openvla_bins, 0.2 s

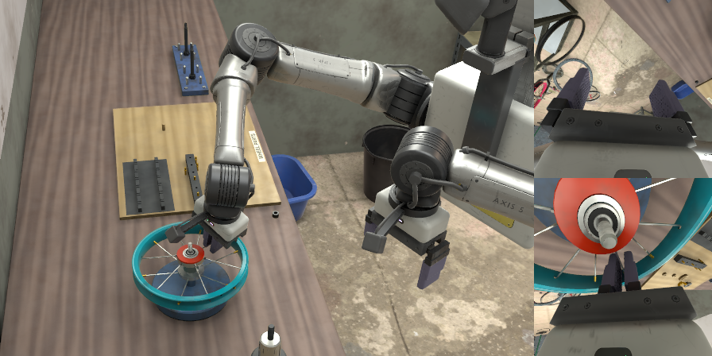R -100 121 1332, -18 63 76, -72 -61 33, 8. L 198 116 1018, -5 80 60, -64 -48 60, 94. Base. Camera 1830, 5 -80 -60

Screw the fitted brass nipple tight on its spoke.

128 128 127 159 114 172 1 128 128 128 128 128 128 255 128 128 128
